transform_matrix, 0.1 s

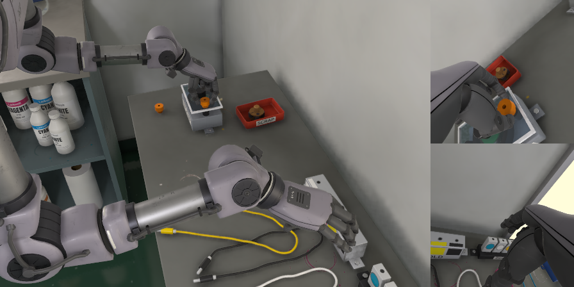R 494 -220 184, 30 -2 -95, 84 -47 27, 96, tips 15 -12 123, 26 105 124, 5 106 125, -16 106 122, -40 102 103. L 413 364 99, 0 1 -100, -100 7 0, 12, tips 16 -27 124, 22 -64 126, 5 -44 63, -12 -42 56, -28 -40 51. Base. Camera 207 -661 838, 16 73 -66, 97 -26 -5
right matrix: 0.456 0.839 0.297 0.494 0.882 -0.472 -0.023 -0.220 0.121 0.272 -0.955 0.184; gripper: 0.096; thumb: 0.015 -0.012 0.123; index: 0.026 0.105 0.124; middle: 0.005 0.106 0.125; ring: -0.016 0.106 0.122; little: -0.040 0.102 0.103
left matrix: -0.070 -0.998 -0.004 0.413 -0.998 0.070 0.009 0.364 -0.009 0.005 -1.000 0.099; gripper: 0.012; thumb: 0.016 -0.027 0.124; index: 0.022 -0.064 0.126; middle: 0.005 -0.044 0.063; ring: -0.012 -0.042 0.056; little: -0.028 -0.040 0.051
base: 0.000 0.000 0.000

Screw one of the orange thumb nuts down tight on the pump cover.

right matrix: 0.457 0.839 0.297 0.494 0.881 -0.472 -0.023 -0.219 0.121 0.272 -0.955 0.184
left matrix: -0.508 -0.861 -0.004 0.414 -0.861 0.508 0.003 0.366 0.000 0.004 -1.000 0.099; gripper: 0.000; thumb: 0.016 -0.036 0.122; index: 0.021 -0.053 0.123
